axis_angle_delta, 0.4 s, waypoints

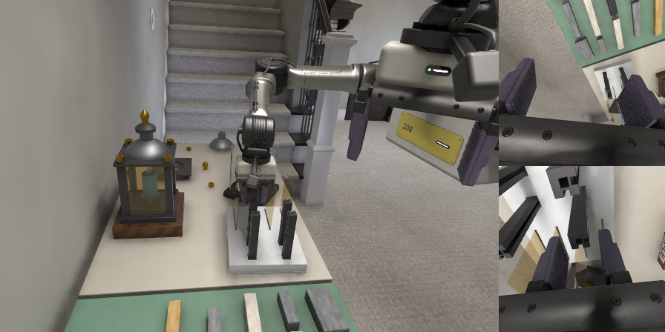R 518 -56 177, 0 0 -100, 99 -17 0, 37. L 498 383 483, 0 0 -100, 77 -64 0, 94. Base. Camera 741 629 603, -26 -86 -43, -96 26 7

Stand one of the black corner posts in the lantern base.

right position: -0.1 0.0 -3.3; rotation: 0.22 -0.15 -0.96 0.1; gripper: 3.2
left position: 0.0 0.0 0.0
